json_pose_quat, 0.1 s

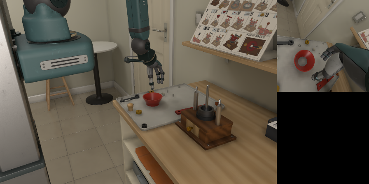R 506 185 126, 8 -11 -99, 85 52 2, 61, tips 15 2 125, 21 78 125, 5 77 125. Base. Camera -37 -667 525, 42 81 -40, 88 -48 -4
{"arm": {"position": [0.506, 0.185, 0.126], "rotation": [0.064, 0.487, 0.871, -0.027], "gripper": 0.061, "thumb": [0.015, 0.002, 0.125], "index": [0.021, 0.078, 0.125], "middle": [0.005, 0.077, 0.125]}, "base": [0.000, 0.000, 0.000]}

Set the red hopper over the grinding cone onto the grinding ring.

{"arm": {"position": [0.506, 0.184, 0.126], "gripper": 0.055, "thumb": [0.015, 0.005, 0.125], "index": [0.021, 0.073, 0.125], "middle": [0.004, 0.072, 0.125]}}
